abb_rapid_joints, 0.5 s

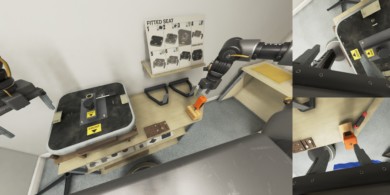R joints 121 64 -132 106 -73 9 -54, 448 -492 276, 0 1 -100, 5 -100 -1, 65. L joints 146 37 -129 130 -72 38 -135, 378 313 453, -11 13 -99, 81 -56 -16, 110. Torso joints 811. Base. Head -15 50. Camera 124 -21 752, 62 -17 -77, -26 -97 0
T_ROB_R: MoveAbsJ [120.5,63.8,-131.9,105.7,-72.9,9.3,-54.3], vmax, fine, tool0;
T_ROB_R: g_MoveTo 65.2;
T_ROB_L: MoveAbsJ [146.3,37.1,-129.3,129.9,-71.7,37.7,-134.9], vmax, fine, tool0;
T_ROB_L: g_MoveTo 110.0;
Set_torso [810.8];
Set_base [0.0,0.0,0.0];
Set_head [-15.0,50.0];

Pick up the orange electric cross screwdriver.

T_ROB_R: MoveAbsJ [121.1,65.3,-133.6,101.4,-72.9,9.4,-62.2], vmax, fine, tool0;
T_ROB_L: MoveAbsJ [146.2,37.1,-129.3,129.9,-71.7,37.7,-134.9], vmax, fine, tool0;
